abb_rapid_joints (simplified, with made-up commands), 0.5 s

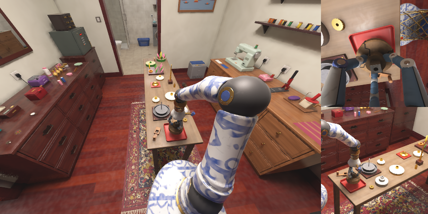R joints 24 21 33 117 -15 47 -127, 429 33 903, 0 1 -100, -81 58 1, 38, tips 0 -26 145, 26 15 146, -22 12 146. Torso joints 478. Base. Head -1 46. Camera -11 149 1508, 71 -1 -70, -2 -100 0
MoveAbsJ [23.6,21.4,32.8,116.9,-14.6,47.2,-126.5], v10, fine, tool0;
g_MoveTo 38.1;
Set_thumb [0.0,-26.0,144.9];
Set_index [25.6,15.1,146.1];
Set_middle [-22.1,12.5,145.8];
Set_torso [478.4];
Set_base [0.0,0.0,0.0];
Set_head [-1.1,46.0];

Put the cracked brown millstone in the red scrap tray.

MoveAbsJ [23.4,21.7,32.5,117.9,-15.1,46.1,-126.2], v20, fine, tool0;
g_MoveTo 23.3;
Set_thumb [0.0,-1.4,132.2];
Set_index [-8.2,-6.1,124.1];
Set_middle [11.6,-2.3,123.8];
Set_base [-0.2,0.0,0.0];
